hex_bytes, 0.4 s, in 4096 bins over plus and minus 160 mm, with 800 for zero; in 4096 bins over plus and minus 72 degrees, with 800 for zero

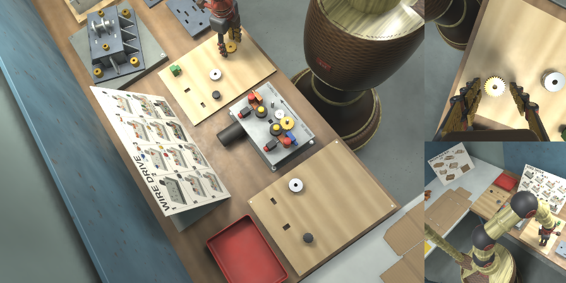R -92 983 674, 1 100 0, -51 0 -86, 59. Camera 1007, -15 94 31, 99 15 0

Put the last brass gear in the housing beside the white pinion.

80B7F581E7FE7F88048CB
